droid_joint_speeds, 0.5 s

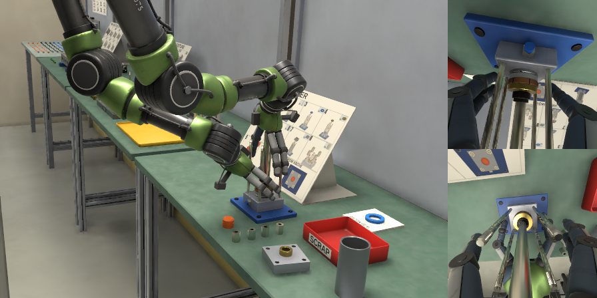R joints -17 22 70 39 -80 104, 581 8 137, 2 1 -100, 0 -100 -1, 126, tips 0 -75 146, 12 74 146, -12 74 146. L joints -40 14 58 -58 -81 -14, 577 7 66, 73 0 -68, -4 100 -4, 78, tips 0 48 145, 12 -47 147, -12 -47 147. Torso joints 833. Base. Camera -93 -1102 569, 42 85 -30, 90 -43 4

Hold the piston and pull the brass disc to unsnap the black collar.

[-0.04, -0.15, 0.49, -0.08, -0.16, 0.07, 0.21, 0.000, 0.034, 0.003, 0.000, -0.037, 0.001, 0.000, -0.037, 0.001, -0.15, -0.26, 0.45, 0.10, -0.24, -0.21, 0.36, 0.000, 0.002, 0.000, 0.000, 0.000, 0.000, 0.000, 0.000, 0.000, 0.001, 0.000, 0.000, 0.000]
